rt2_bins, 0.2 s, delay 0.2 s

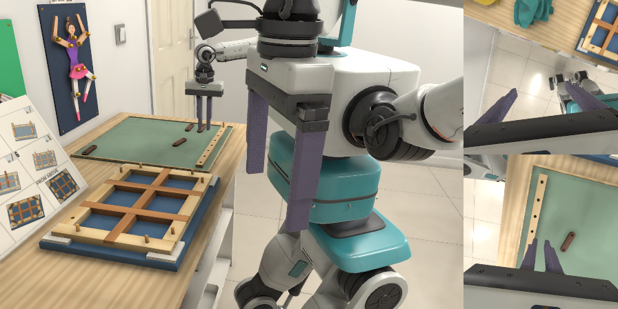R 207 -532 85, 0 1 -100, 92 -40 0, 19. L 300 322 312, 0 0 -100, 0 -100 0, 128. Base. Camera 467 687 537, -26 -87 -41, -96 28 3

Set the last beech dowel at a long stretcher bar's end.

0 104 98 128 128 128 128 218 128 128 128 128 128 128 0 128 128 128
